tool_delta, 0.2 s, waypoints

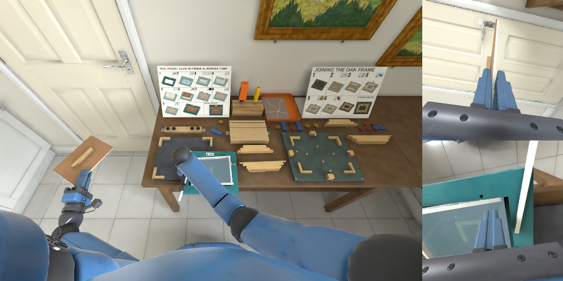R -80 809 349, 13 99 4, -99 13 0, 0. L -502 677 311, -9 1 100, 1 100 -1, 10. Base. Head 0 55. Camera 856, 0 82 57, 100 0 0

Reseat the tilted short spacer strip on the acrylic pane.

R500503517500500500500 L500500500500500500490 B500500500 E499500
